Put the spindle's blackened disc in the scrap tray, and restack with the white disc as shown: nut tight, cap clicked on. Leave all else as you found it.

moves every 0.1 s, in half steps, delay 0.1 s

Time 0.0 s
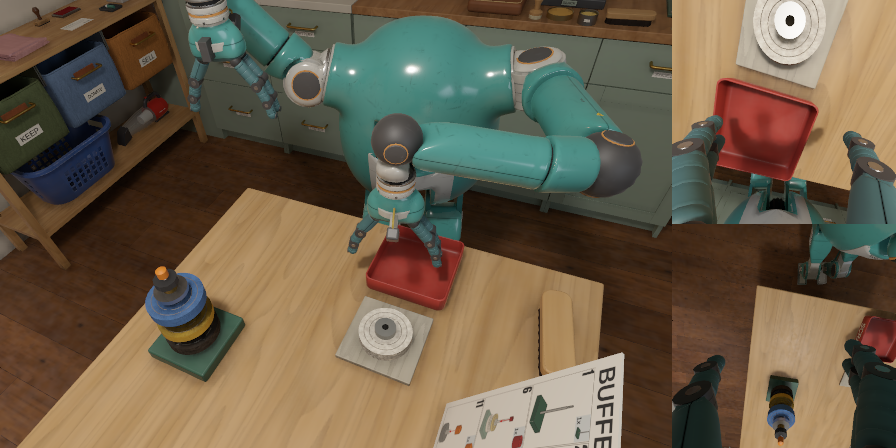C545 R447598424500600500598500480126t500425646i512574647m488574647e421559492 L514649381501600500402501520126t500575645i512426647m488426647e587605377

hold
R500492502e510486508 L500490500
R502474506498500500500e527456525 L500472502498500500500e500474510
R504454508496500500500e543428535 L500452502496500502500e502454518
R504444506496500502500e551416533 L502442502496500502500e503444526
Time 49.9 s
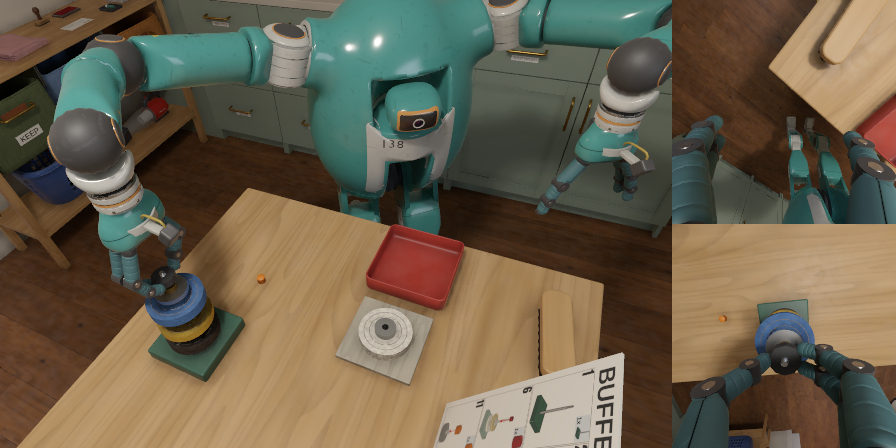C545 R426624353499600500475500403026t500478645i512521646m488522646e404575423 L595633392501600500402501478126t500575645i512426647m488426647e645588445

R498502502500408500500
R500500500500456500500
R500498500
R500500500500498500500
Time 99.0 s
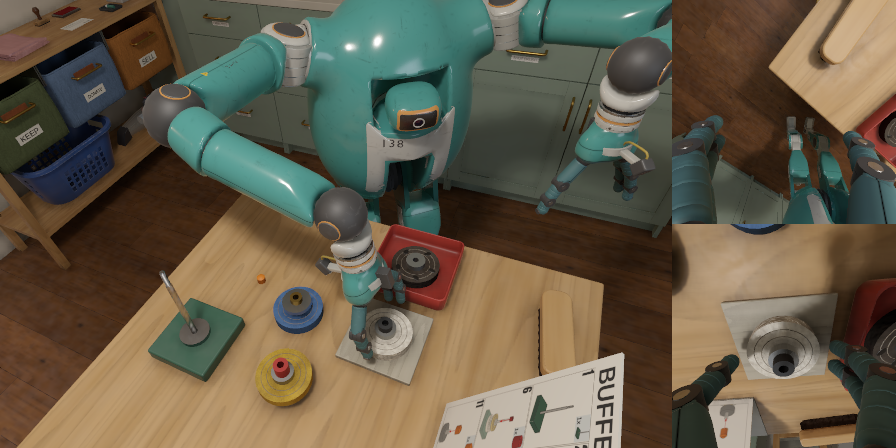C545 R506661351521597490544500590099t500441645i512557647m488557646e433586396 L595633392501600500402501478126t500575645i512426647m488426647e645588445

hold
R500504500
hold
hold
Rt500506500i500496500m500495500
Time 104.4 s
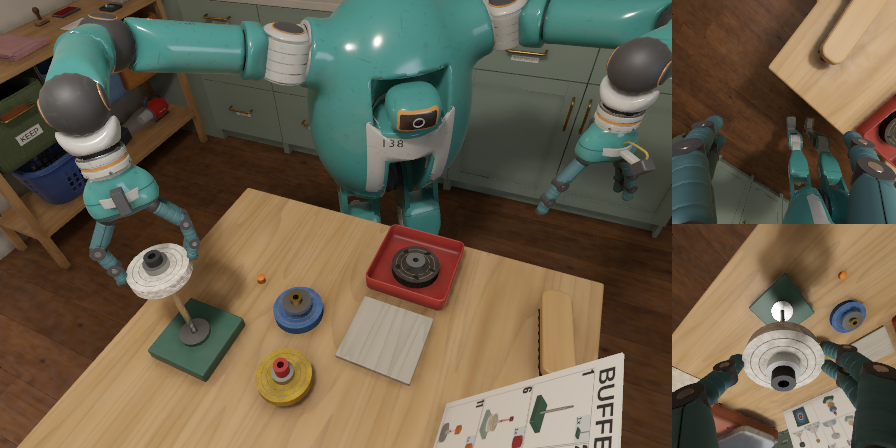C545 R425619354512597479589500546082t500449646i512546647m488549647e396572438 L595633392501600500402501478126t500575645i512426647m488426647e645588445

R500510502
R500510500
R500510500
R500510500
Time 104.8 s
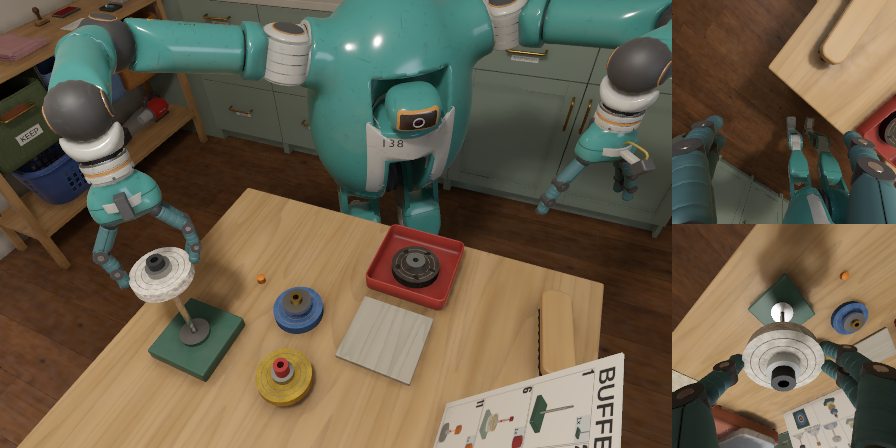C545 R425621354512597479589500547082t500449646i512546647m488549647e396572438 L595633392501600500402501478126t500575645i512426647m488426647e645588445

R500510500
R500510500
R500510500
R500510500
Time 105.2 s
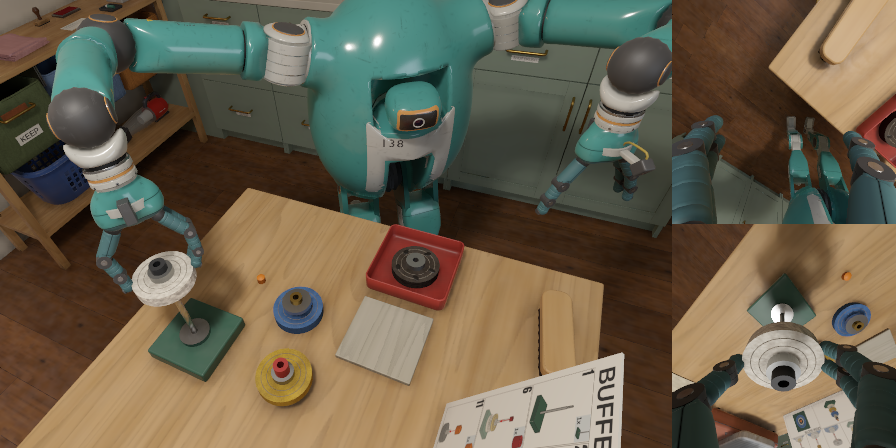C545 R425624354512597479589500547082t500449646i512546647m488549647e396573438 L595633392501600500402501478126t500575645i512426647m488426647e645588445

R500510500
R500510500
R500506500
R500502500
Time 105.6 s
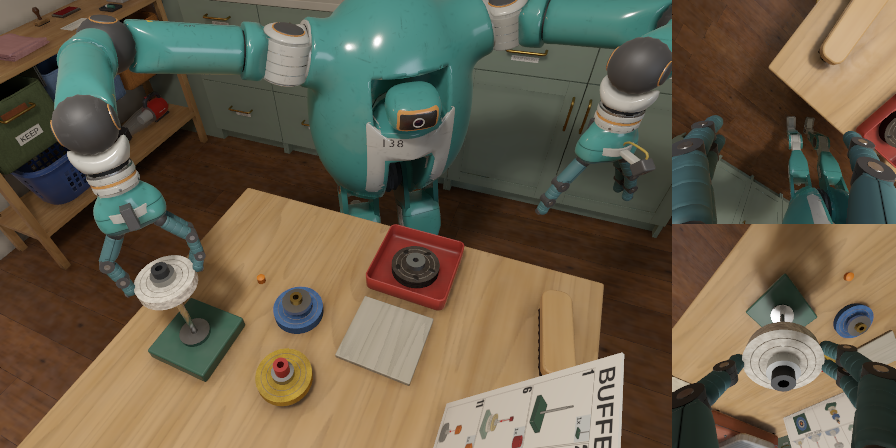C545 R425626354512597479589500546082t500449646i512546647m488549647e396573438 L595633392501600500402501478126t500575645i512426647m488426647e645588445

hold
hold
R500516500
R500532500
R500540500
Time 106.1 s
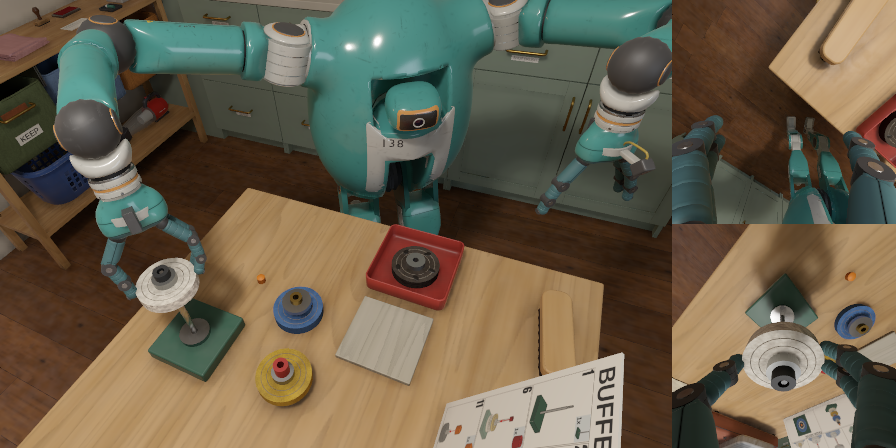C545 R425629354512597479588500547082t500449646i512546647m488549647e395573438 L595633392501600500402501478126t500575645i512426647m488426647e645588445

R500542500
R500554500
R500566500e502504496
R500570500e502506492
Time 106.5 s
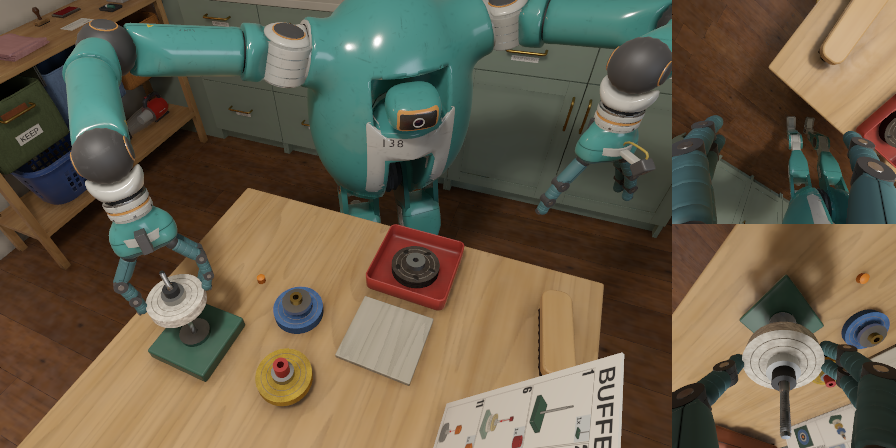C545 R425642354512597479588499547082t500449646i512546647m488549647e395575437 L595633392501600500402501478126t500575645i512426647m488426647e645587446

R500566500e502508490
R500568500500500502500
R500554500
R500540502
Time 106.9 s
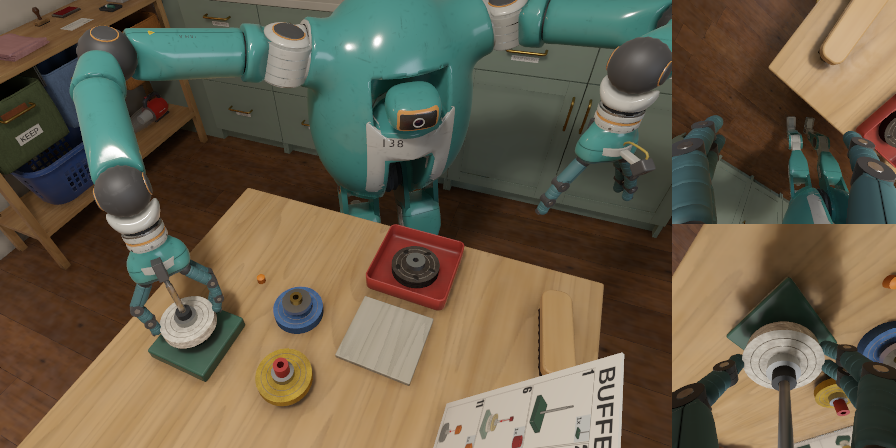C545 R425655354511597479588500547082t500449646i512546647m488549647e396577435 L595633392501600500402501478126t500575645i512426647m488426647e645587445

R500522500
hold
R500502500
hold
hold
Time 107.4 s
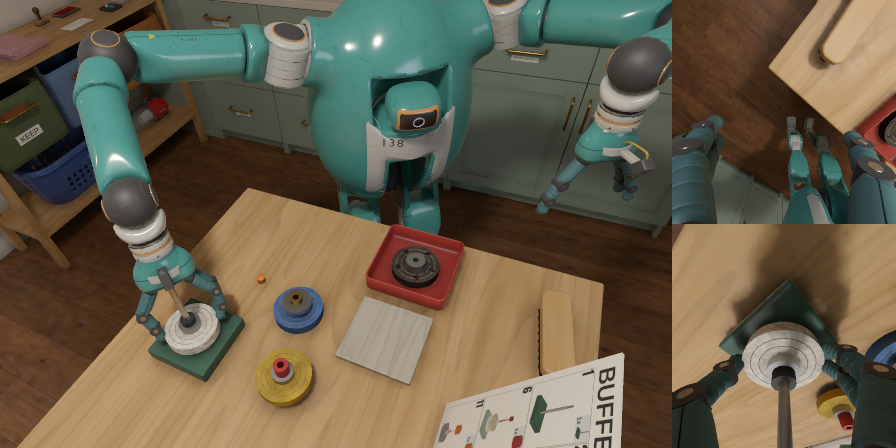C545 R425658355511597478588500547083t500448646i512547647m488550646e396578434 L595633392501600500402501478126t500575645i512426647m488426647e645587445

Rt500504500i500498500m500496500
Rt500501500i500499500m500499500
Rt500499500i500501500m500501500
Rt500498500i500502500m500502500
R500496500t500497500i500504500m500503500
R500488500t500496500i500505500m500504500
R500466500t500494500i500509500m500507500
R500442500t500496500i500508500
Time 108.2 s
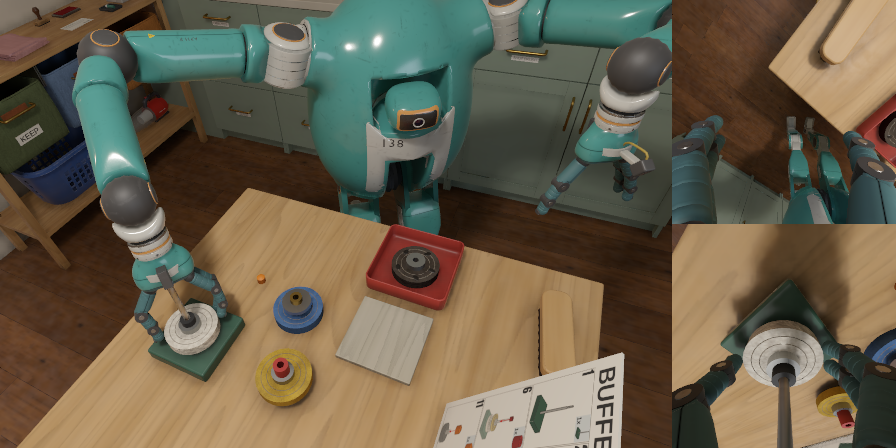C545 R425655355511597478588500547093t500443646i512552647m488554647e396577435 L595633392501600500402501478126t500575645i512426647m488426647e645588445

R500418500
R500404500
R500398500
R500398500
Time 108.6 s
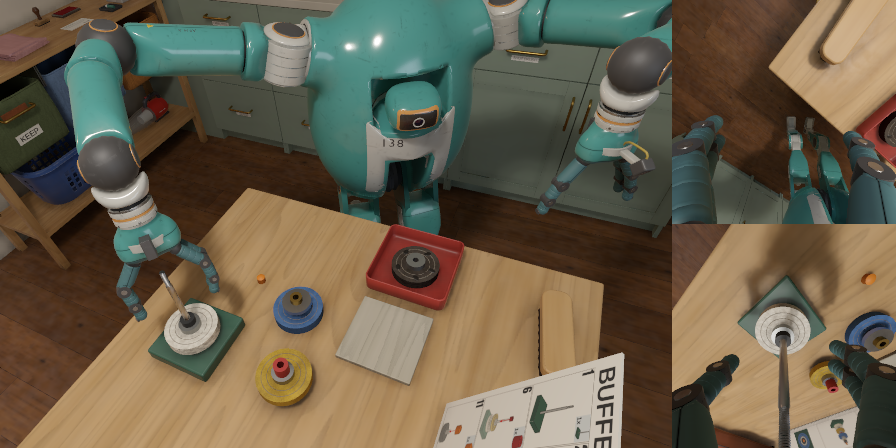C545 R425635354511597478588500547099t500441646i512557647m488557647e395574438 L595633392501600500402501478126t500575645i512426647m488426647e645587445

R500398500
R508402498502498500500
R534428483502494500500
R563460465500492500500e531482449
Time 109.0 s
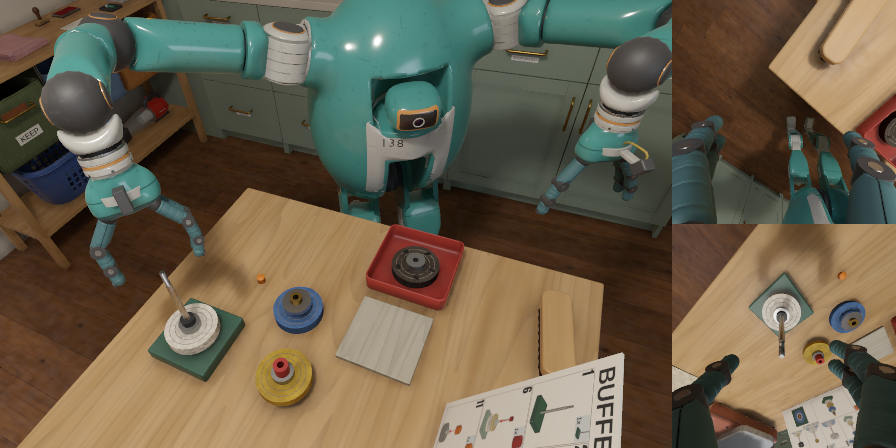C545 R428615353512597479588500548099t500441646i512557647m488557647e398571435 L595633392501600500402501478126t500575645i512426647m488426647e645587445

R583484456500490500500
R591494452500490500500
R593510452500490500500
R589516454500490500500
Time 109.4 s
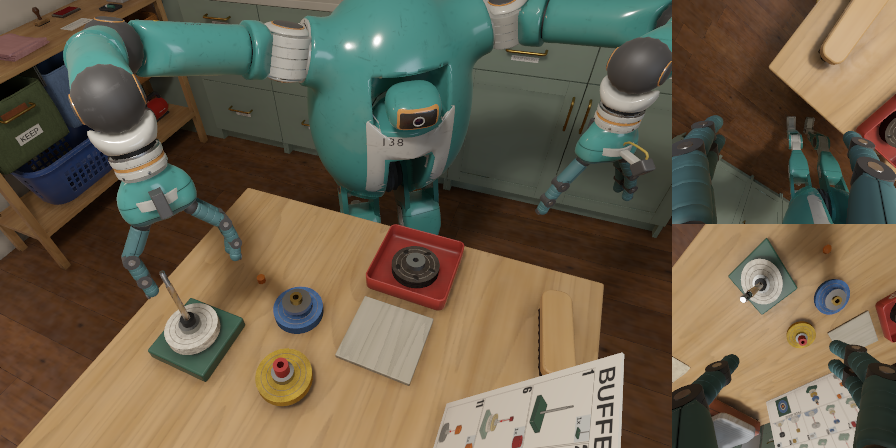C545 R447613343513597480584500555099t500441646i512557647m488557647e408569421 L595634392501600500402501478126t500575645i512426647m488426647e645587446

R581534458500490500500
R573554462498490500500
R555576471498490500500
R536592481500490498500e514524478
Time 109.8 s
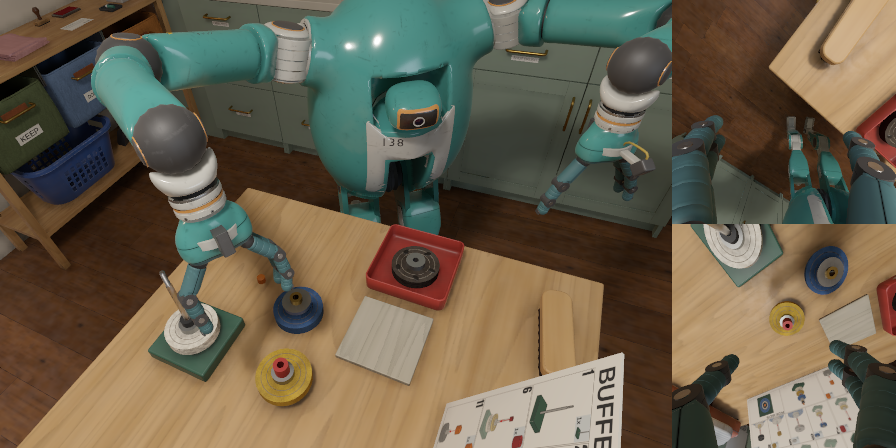C545 R463624335514597481579500561099t500441646i512557647m488557647e417573410 L595633392501600500402501478126t500575645i512426647m488426647e645587446

R516600490500492498500
R506598496498492500500
R500582500498492500500
R500568502500494500500
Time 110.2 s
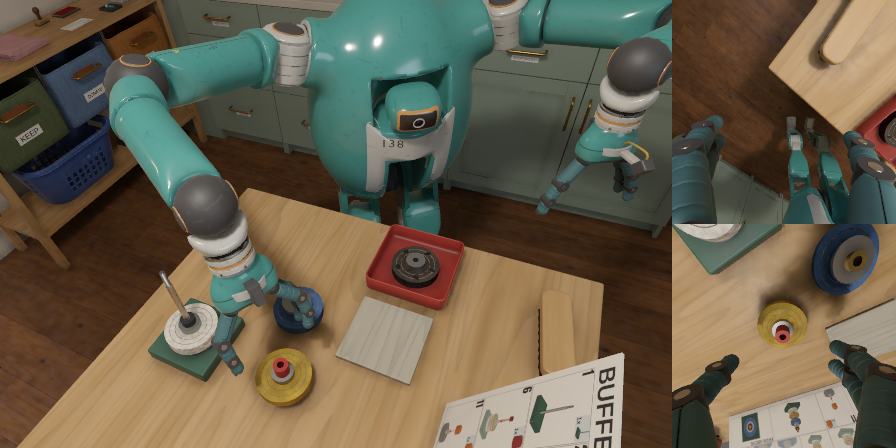C545 R465645333516597482575500566099t500441646i512557647m488557647e417579407 L595633392501600500402501478126t500575645i512426647m488426647e645587445

R500538500
R500512500
hold
hold
